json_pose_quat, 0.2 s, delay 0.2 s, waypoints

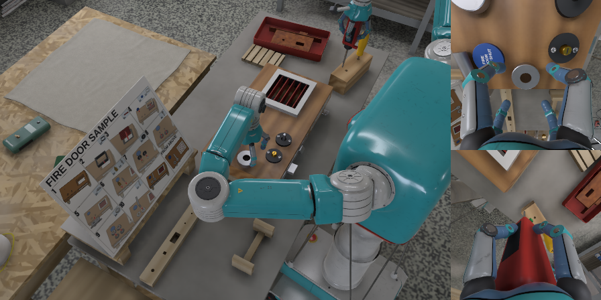R 346 -347 281, 1 0 -100, 9 -100 0, 35, tips 0 -26 122, 23 0 122, 0 22 122, -25 0 122. L 387 185 167, 0 0 -100, -60 -80 0, 85, tips 0 50 123, 49 0 123, 0 -49 123, -49 0 123. Base. Camera -47 843 1229, 37 -47 -80, -79 -61 -1
{"right": {"position": [0.346, -0.347, 0.281], "rotation": [0.000, -0.999, -0.047, -0.004], "gripper": 0.035, "thumb": [0.000, -0.026, 0.122], "index": [0.023, 0.000, 0.122], "middle": [0.000, 0.022, 0.122], "ring": [-0.025, 0.000, 0.122]}, "left": {"position": [0.387, 0.185, 0.167], "rotation": [0.001, -0.949, 0.314, 0.001], "gripper": 0.085, "thumb": [0.000, 0.050, 0.123], "index": [0.049, 0.000, 0.123], "middle": [0.000, -0.049, 0.123], "ring": [-0.049, 0.000, 0.123]}, "base": [0.000, 0.000, 0.000]}

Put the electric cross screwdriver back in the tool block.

{"right": {"position": [0.350, -0.408, 0.242], "rotation": [-0.005, -1.000, 0.026, -0.003], "gripper": 0.021, "thumb": [0.000, 0.005, 0.103], "index": [-0.020, 0.000, 0.088], "middle": [0.000, -0.020, 0.088], "ring": [0.017, 0.004, 0.090]}, "left": {"rotation": [-0.003, -0.950, 0.311, 0.004], "gripper": 0.086, "thumb": [0.000, 0.050, 0.124], "ring": [-0.049, 0.000, 0.124]}}
